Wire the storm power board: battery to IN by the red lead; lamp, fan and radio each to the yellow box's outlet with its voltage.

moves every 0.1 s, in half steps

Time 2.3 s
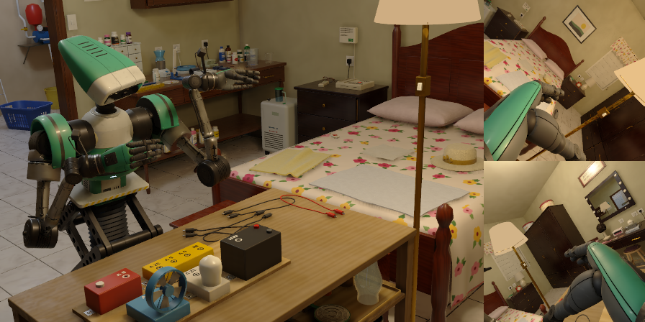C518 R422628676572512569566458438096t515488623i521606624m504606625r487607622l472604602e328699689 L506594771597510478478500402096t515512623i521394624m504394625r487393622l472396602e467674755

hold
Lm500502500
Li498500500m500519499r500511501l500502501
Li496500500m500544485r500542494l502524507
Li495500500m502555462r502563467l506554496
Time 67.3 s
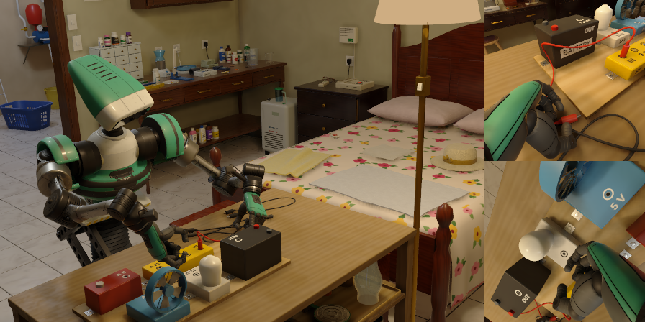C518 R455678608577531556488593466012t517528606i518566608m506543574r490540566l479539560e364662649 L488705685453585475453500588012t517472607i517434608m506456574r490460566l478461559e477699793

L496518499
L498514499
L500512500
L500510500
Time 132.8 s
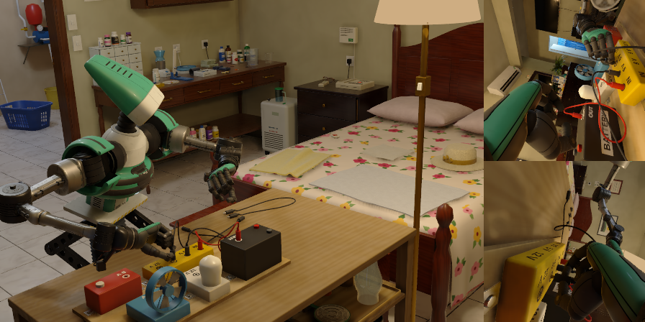C518 R443692627585552495509494599002t517533607i519555609m507545563r490544556l478542551e331654643 L482668660532563429558546567011t518472606i517435608m507457574r490460566l479461560e479667790

Rt504521487i505479484
R500508500
R500512500
R500514500
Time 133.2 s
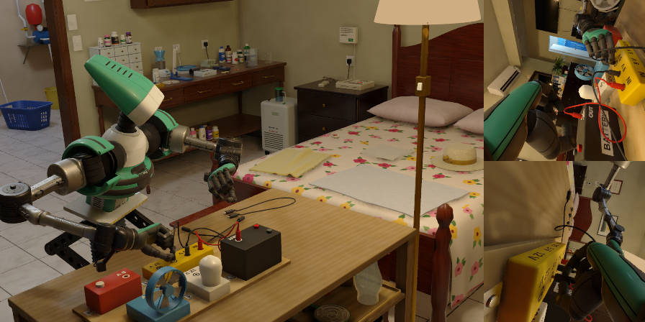C518 R443693627585552495509494599002t517533607i518555609m507545563r490544556l478542551e331654643 L482668660532563429558546567011t518472606i517435608m507457574r490460566l479461560e479667790

R501516498
hold
hold
hold
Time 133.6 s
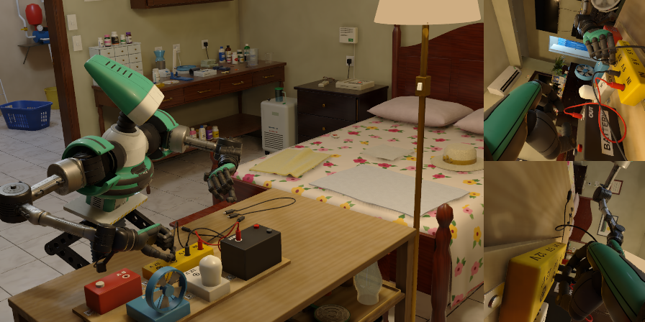C518 R443693627585552495509494599002t516533607i518555609m507545563r490544556l478542551e331654643 L481668660532563429558546567011t518472606i517435608m507457574r490460566l479461560e479667790

R501516498
R504520498
R504522498
R502518497
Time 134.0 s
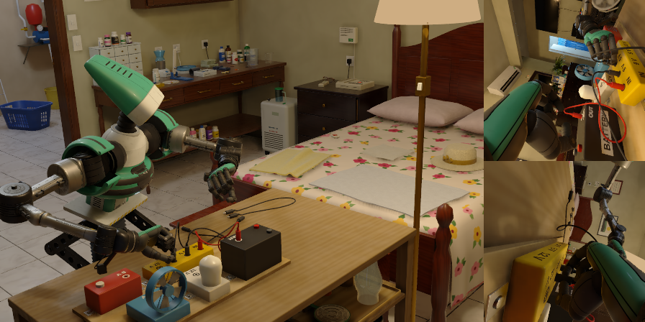C518 R444694627585552495509494599002t516534607i518555609m507545563r490544556l478542551e332654642 L481668660532563429558546567011t518472606i517435608m507457574r490460566l479461560e479667790

hold
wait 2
R501512498
R500506500
R500502500 L501500498
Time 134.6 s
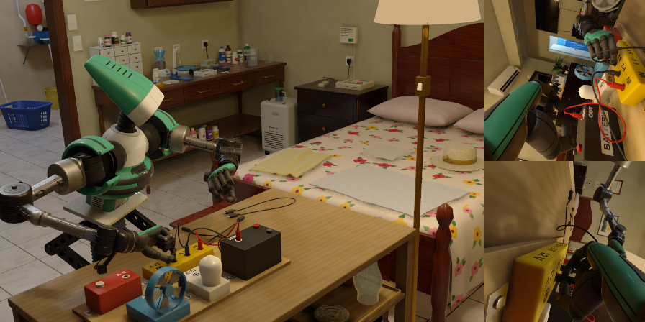C518 R444694627585552495509494599002t516534607i518555609m507545563r490544556l478542551e332654642 L482668660532563429558546567011t518472606i517435608m507457574r490460566l479461560e479667790

R500496500
R499494502
R500492500
Rt502517490i504482488m500500499
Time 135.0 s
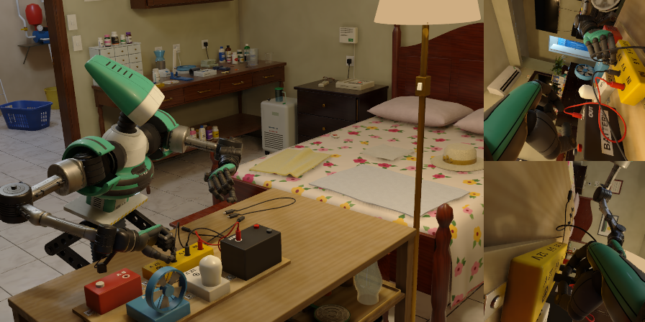C518 R444694627585552496509494599002t518533607i519555609m507545563r490544556l478542551e332654642 L482668660532563429558546567011t518472606i517435608m507457574r490460566l479461560e479667790

hold
R499494502t501519488i504480486
Rt502521486i505479484
Rt501516491i503483489
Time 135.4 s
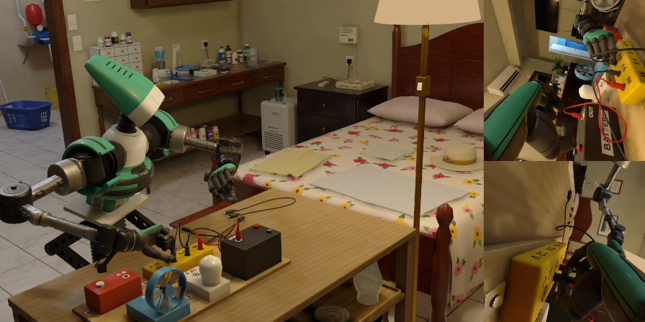C518 R444694627585552496509494599002t518533607i519555609m507545562r490544556l478542551e331654642 L482668660532563429558546567011t518472606i517435608m507457574r490460566l479461560e479667790

R499498502t500506497i501494497
R499500502t500499500i499500500
Rt500498500i499501500
Ri500502499
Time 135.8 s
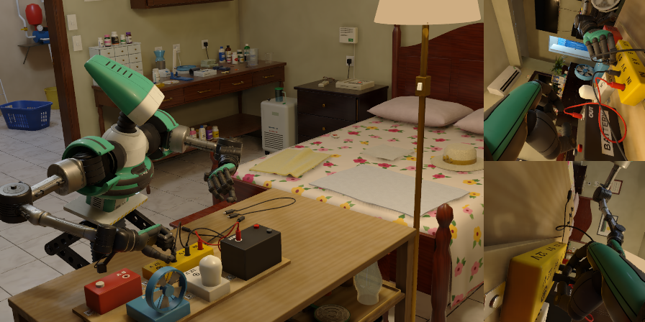C518 R444693627585552495509494599005t518531608i518557610m507545562r490544556l478542551e331653643 L482668660532563429558546567011t518472606i517435608m507457574r490460566l479461560e479667790

Rt500498500i500502499
Rt500495501i500507499m500499502r500499501l500499501
Rt499492500i499509499m500499506r500497503l500500503
Rt499495500i499507499r500496505l500499504
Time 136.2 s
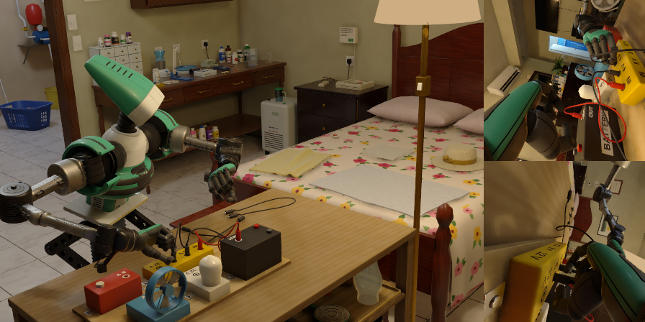C518 R444694627585552495509494599015t518525608i518565608m507544566r490541558l478541553e331653642 L482668660532563429558546567011t518472606i517435608m507457574r490460566l479461560e479667790

Rt499501498i499503499m500500506r500498506l501497504
R499502502t500504499m500500506l501498505
Rt500504499i500499500m500500506
Rr500500502
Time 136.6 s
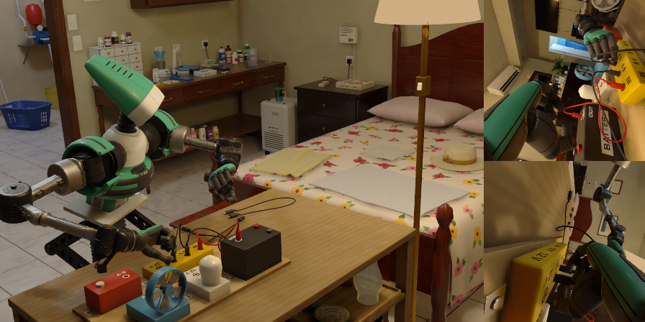C518 R444694627585552496509494599012t517528607i517566608m507544573r490540563l478539558e331653643 L482668660532563429558546567011t518472606i517435608m507457574r490460566l479461560e479667790

Rr500500502l501500502
Rr500500502
R490492500r500500502 L505494511500498500500
R477482501 L513484526499492504500
R460468504e465508522 L521474547499486509500
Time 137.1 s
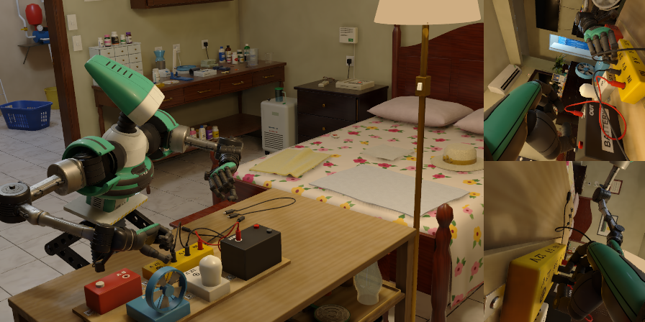C518 R442692627585552495509494599011t517529607i517566608m507544574r490540566l479539560e329654644 L483667662533564430556547569011t518472606i517435608m507457574r490460566l479461560e480667793

R447458506e456512530 L527472563498480513500
R441444510 L533474577497476515500
R447428516500498503500 L539478587497474518500
R473426535499496512500 L543480592496472519500
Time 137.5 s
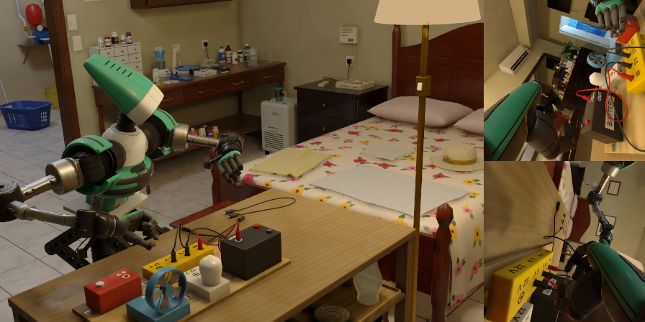C518 R432683628585552495509494599011t517529607i517566608m507544574r490540566l479539560e321655650 L489662675537565434541553574011t518472606i517435608m507457574r490460566l479461560e481667807

R511432564495490524500 L545478593496472519500
R538448588491486533500 L544480594497472518500
R550464599490486535500 L545480596497472518500
R552478600492486536500e572486453 L546482594497470518500e486496576
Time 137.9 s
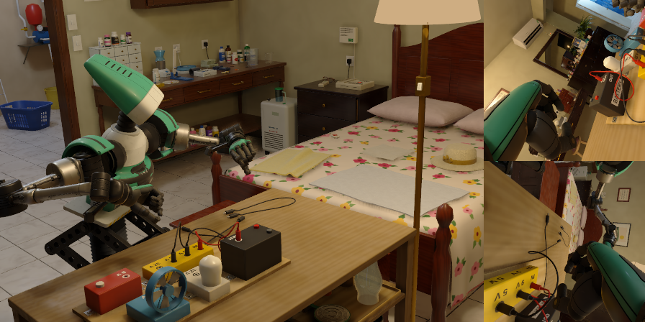C518 R434671643575566498503500600011t517529607i517566608m507544574r490540566l479539560e326651646 L498658695540569440518559579011t518472606i517435608m507457574r490460566l479461560e479669823

R553486601492486536500 L545484593499470519500
R553494601492486536500 L545484593499472519500
R555498602490486535500 L544484594496472519500
R555502602490486535500 L544486594496472519500
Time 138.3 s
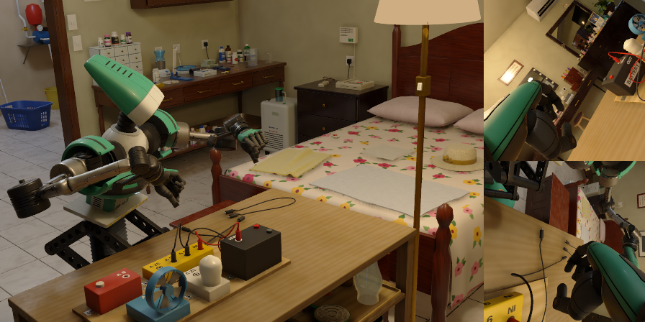C518 R444670663555583500492506599011t517529607i517566608m507544574r490540566l479539560e348648636 L507654715543573447493562579011t518472606i517435608m507457574r490460566l479461560e475668838

R557506604492486536500 L545486593497472518500
R557510604492488536500e647476493 L545486593499472519500
R557514604490486535500e651472511 L546488594499472519500
R555516602490486535500e648474529 L544490594497472518500e464470558
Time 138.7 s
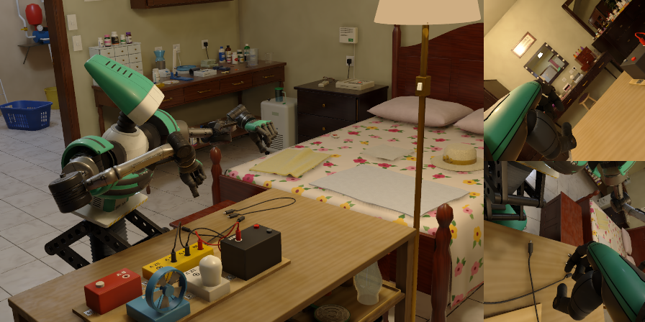C518 R457672687529596497478509597011t517529607i517566608m507544574r490540566l479539560e379643634 L517651737543578454466561572011t518472606i517435608m507457574r490460566l479461560e468664851

R554520604491486533500e647480545 L545490593497470518500e463470552
R555522602491486533500e641486560 L542492586497472518500
R555526602491486533500e638490578 L536498577497476518500
R553534601490488535500e628494593 L529504562498480513500
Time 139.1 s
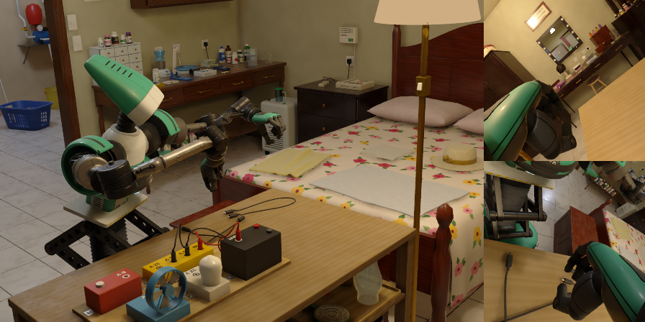C518 R467677708504600493466508594011t517529607i517566608m507544574r490540566l479539560e409640646 L526650755541582460446557562011t518472606i517435608m507457574r490460566l479461560e461659860

R554536600490488535500 L523508548499484509500
R551540597491486533500 L514510529500490507500
R551548595491486533500 L505506513500496503500
R547556587491488530500
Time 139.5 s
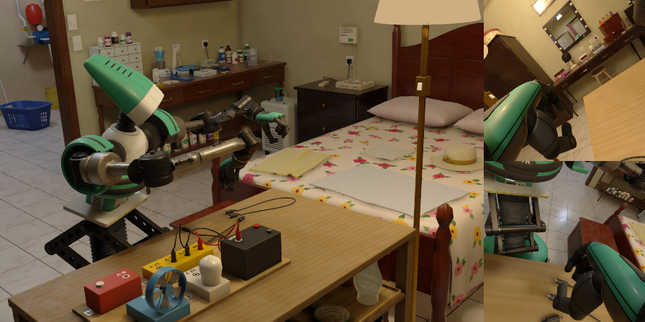C518 R477686728479597485456504590011t517529607i517566608m507544574r490540566l479539560e432642672 L529652763540584463438554557011t518472606i517435608m507457574r490460566l479461560e458657864

R540560575493488527500
R526560553496490519500
R514558532497494510500
R505544513498498503500
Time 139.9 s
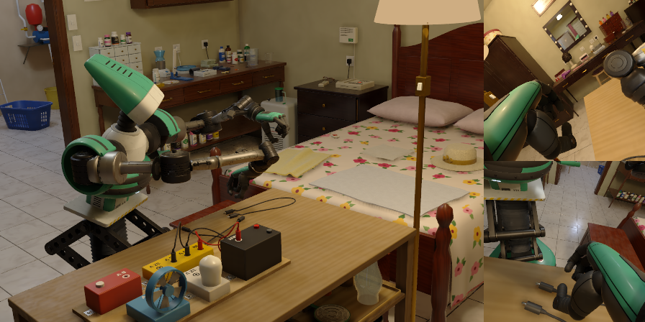C518 R483698740465592480450500586011t517529607i517566608m507544574r490540566l479539560e440650697 L529652763540584463438554557011t518472606i517435608m507457574r490460566l479461560e458657864

R500522503
hold
hold
hold
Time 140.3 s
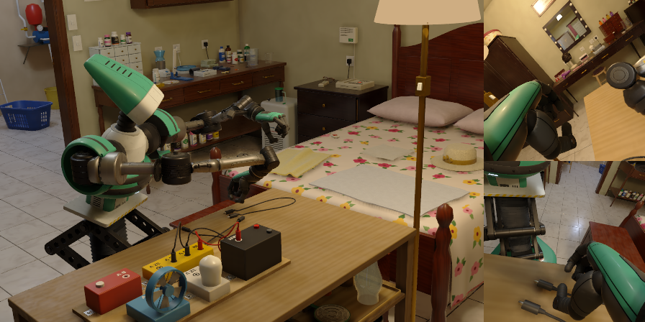C518 R483701740465591479449500586011t517529607i517566608m507544574r490540566l479539560e440651698 L529652763540584463438555557011t518472606i517435608m507457574r490460566l479461560e458657864

R500498500500500500500
R500500497
R490504490
R478508479
R472512470500498500500
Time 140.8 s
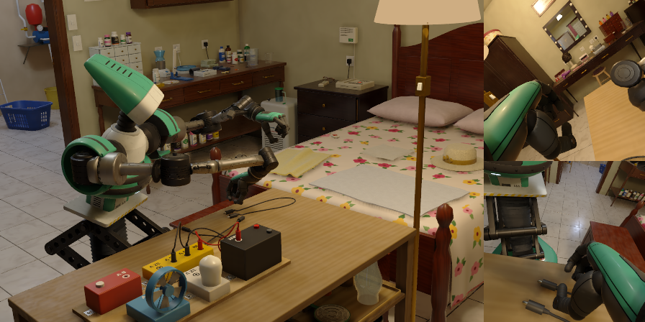C518 R481702738465591479449500586011t517529607i517566608m507544574r490540566l479539560e440652693 L529652763540584463438555557011t518472606i517435608m507457574r490460566l479461560e458657864

R470514469
R472516473
R476516478502498501500
R483518483
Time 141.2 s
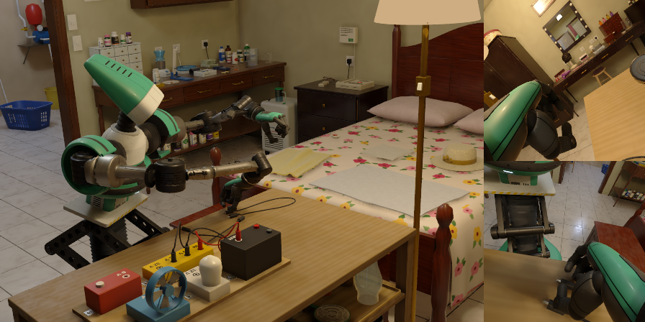C518 R475705733466591479448500585011t517529607i517566608m507544574r490540566l479539560e437653683 L529652763540584463438555557011t518472606i517435608m507457574r490460566l479461560e458657864

R488518489
R495516494
R498514499
R500512500
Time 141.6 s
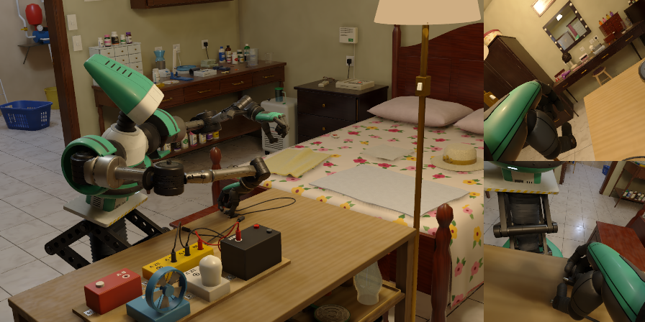C518 R474708731465591479448500585011t518529606i517566608m507544574r490540566l479539560e436654681 L529652763540584463438555557011t518472606i517435608m507457574r490460566l479461560e458656864

R498514499
R500516497t499499500
R501518496
Rt498499501
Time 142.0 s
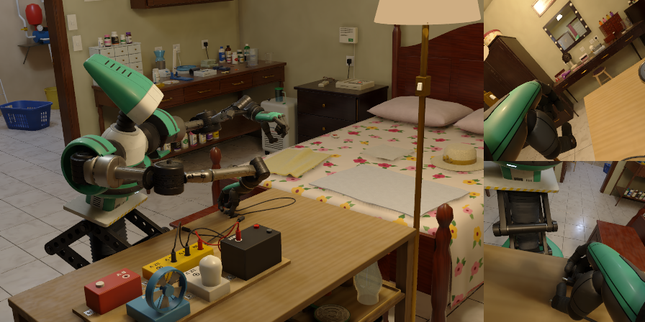C518 R474708732466592478448501585011t519529605i517566608m507544574r490540566l479539560e437654681 L529652763540584463438555557011t518472606i517435608m507457574r490460566l479461560e458656864

Rt497499501
hold
Rt496499502 L502500497
Rt495499502
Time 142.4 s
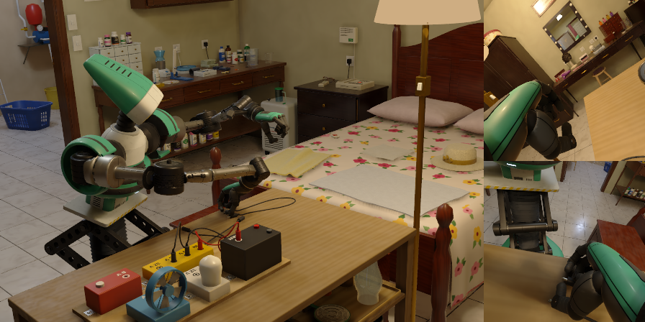C518 R474708732467592478447502585011t519529606i517566608m507544574r490540566l479539560e437654682 L529652763540584463438555557011t518472606i517435608m507457574r490460566l479461560e458657864

R498510496
R499506494
Rt495499501
R500506497
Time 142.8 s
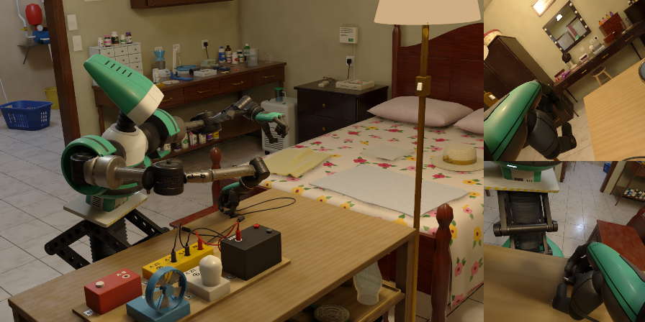C518 R474708731466592478448501585011t518529607i517566608m507544574r490540566l479539560e436654681 L529652762540584463438555557011t518472606i517435608m507457574r490460566l479461560e458657863

hold
Rt496498501
hold
Rt496499500
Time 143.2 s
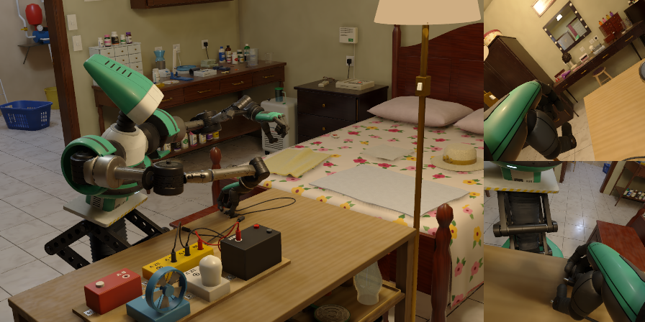C518 R474708731466592478448501585012t517528607i517566608m507544574r490540566l479539560e436654681 L529652762540584463438555557011t518472606i517435608m507457574r490460566l479461560e458657863

Rt499503500i501496500
Rt500505500i501495500
Ri500495500
Rt500503500i501495500
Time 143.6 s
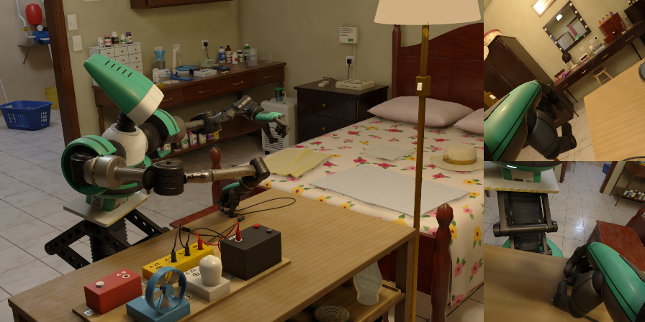C518 R474708731466592478448501585005t518532607i518561608m507544574r490540566l479539560e436654681 L529652763540584463438555557011t518472606i517435608m507457574r490460566l479461560e458657864

Rt499502500i500495500
Rt499502500i501495500
Rt499502500i500495500
Rt499503500i501495499
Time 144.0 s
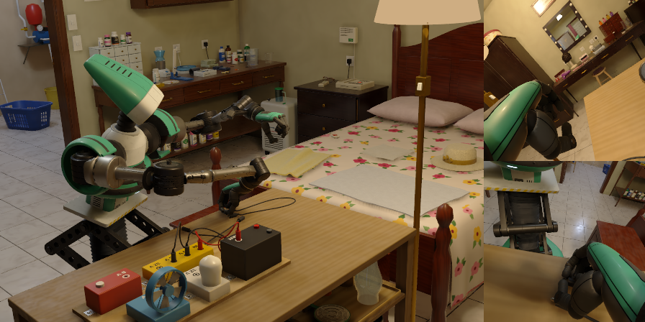C518 R474708731466591479448500585000t518535606i519554608m507544574r490540566l479539560e436654681 L529652762540584463438555557011t518472606i517435608m507457574r490460566l479461560e458657864

Rt499503500i500496499 L500500500
Rt499503500
Rt499499500i500499500
Rt499501499i500498499m499500499r500500499l500500499
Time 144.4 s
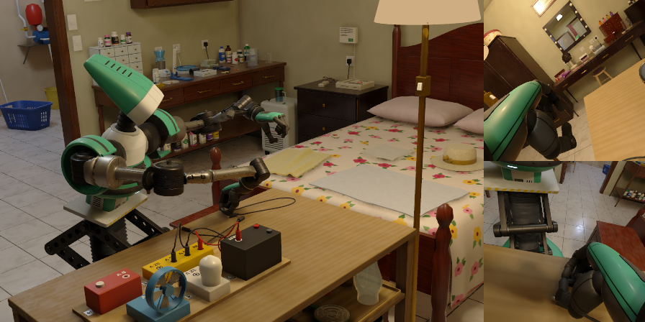C518 R474708731466591479448500585000t518538606i519552607m507544574r490540566l479539560e436654681 L529652763540584463438555557011t518472606i517435608m507457574r490460566l479461560e458657864

Rt500503498i501496498m500500497r500500497l500500497
R500504500500500500500t500504498i501496498l501500497
Ri501496498m500500497r500500497
Rm500500497r500500497l501501497
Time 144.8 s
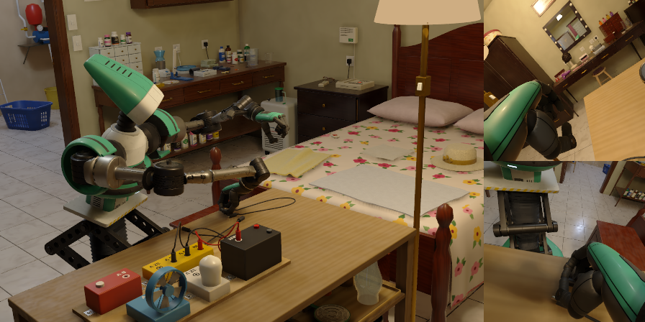C518 R474708731466591479448500585000t519538605i520550606m506544570r490540562l479539557e436654681 L529652763540584463438555557011t518472606i517435608m507457574r490460566l479461560e458657864

Rt499504499m500500497
R501502498m500500497r500500497l500500498
R500492500m500500497r500501497l500500498
R498482503i500497499m500500497
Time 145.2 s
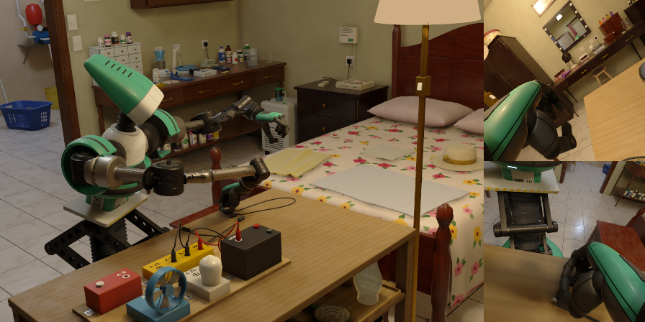C518 R474707731466591479448500585000t518539605i520550607m507544566r490540559l479540554e436654681 L529652762540584463438555557011t518472606i517435608m507457574r490460566l479461560e458657864

R493482510m500500497l500501498
R488490516m500501498r500501498
R487498522t501504498m500501498
R485500524r500501499l500501499
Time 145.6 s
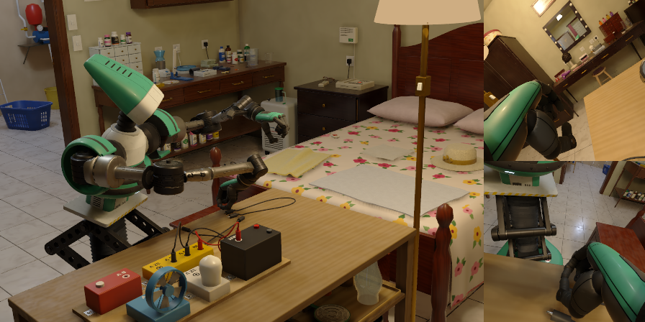C518 R472705734466591479448500585000t517539606i519550607m507545564r490541557l479540552e436653681 L529652762540584463438555557011t518472606i517435608m507457574r490460566l479461560e458657864

R488504521r499501499l500501499
R490506515r499501499l500501499
R494504508t500502499i500499499m500500501r500501500l501500500
Rm500499502r500500502l501499502
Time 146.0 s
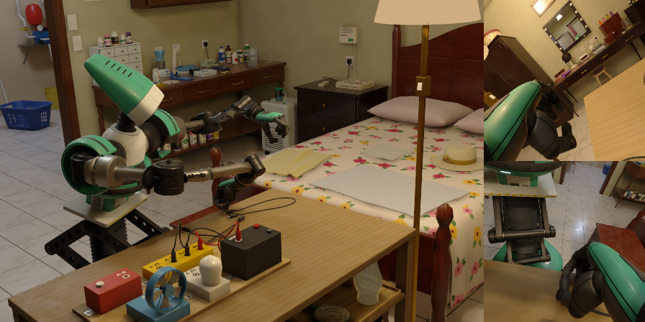C518 R470706737466591479448500585000t518539606i519550607m507545564r490542556l479541551e436654681 L529652762540584463438555557011t518472606i517435608m507457574r490460566l479461560e458657864

Rm500499503r500500503
Rt500501499m500499503r500499503l500499502
Ri500499499
Rt500498500i500504500m500500502r500500502l500500502
Rt500493502i499511501m500500505r500500502l501499504
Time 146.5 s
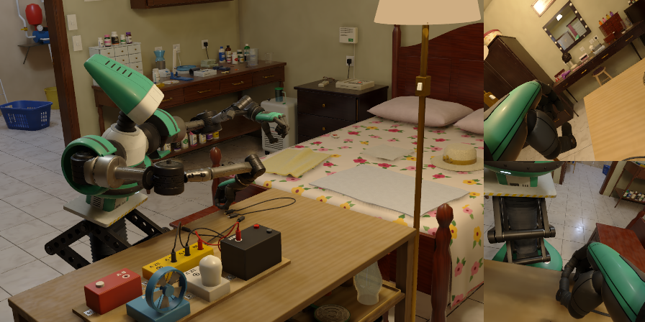C518 R470706737466591479448500585000t518538605i519551607m507543567r490541560l478540554e436654681 L529652762540584463438555557011t518472606i517435608m507457574r490460566l479461560e458657864

Rt500490502i498514501l500500503
Rt500491502m500501504r500500502l500500503
Rt500495500m499500504r500500502l500500502
Rt500499499
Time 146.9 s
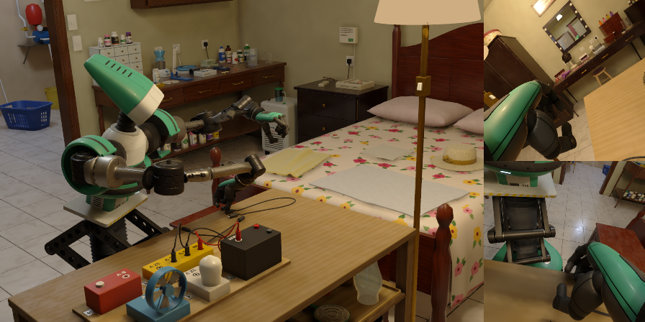C518 R470706737466591479448500585011t518528607i517565608m506544573r490541563l478540558e436654681 L529652762540584463438555557011t518472606i517435608m507457574r490460566l479461560e458657864

Rr500500502
Rr500500502l501500501
hold
Rr500499501
Rr500499501
hold
R499498502
R499492502
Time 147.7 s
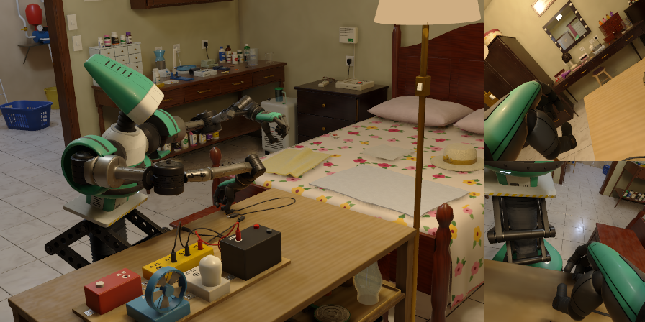C518 R470706737465591479448500585011t518529606i517565608m506543575r490540566l479540559e436654681 L529652762540584463438555557011t518472606i517435608m507457574r490460566l479461560e458657864

R500484503
R509484509
R517488517
R521492522
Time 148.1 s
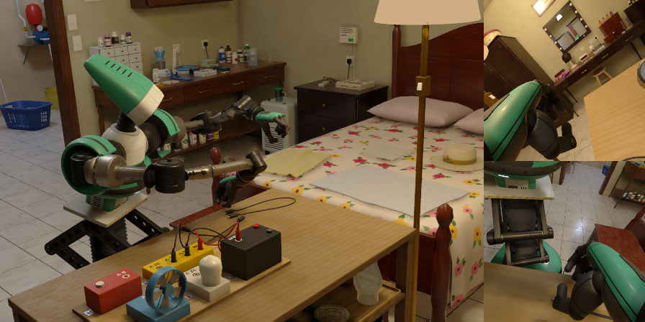C518 R471704739465591479448500585011t518529606i517565608m506543575r490540566l479540559e437652684 L529652762540584463438555557011t518472606i517435608m507457574r490460566l479461560e458657864

R523492523
R521490522
R521490522
R521490522
